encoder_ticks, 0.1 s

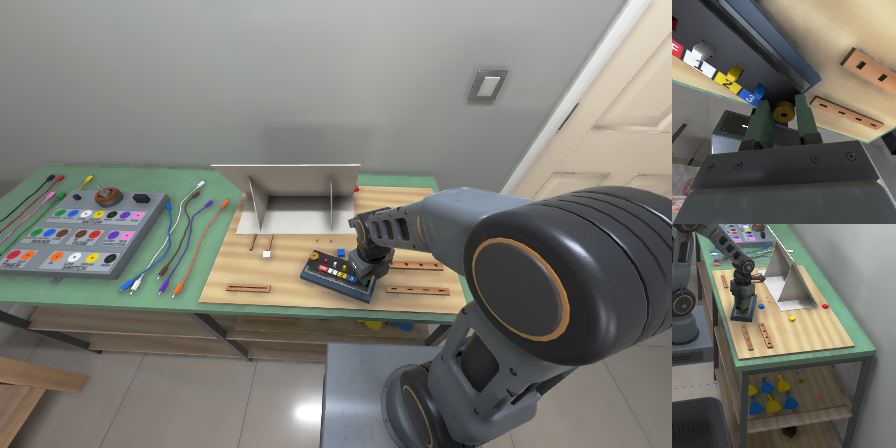R joints -20 3 138 0 39 165, 333 100 86, 0 0 -100, 57 -82 0, 28. Torso joints 437. Base. Head 2 50. Camera 17 169 661, 64 2 -77, 4 -100 0
1820,2078,3621,2050,2495,3931,28,437,0,0,2048,2073,2619

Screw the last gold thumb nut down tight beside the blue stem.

1820,2069,3616,2049,2509,3789,28,437,0,0,2048,2073,2618
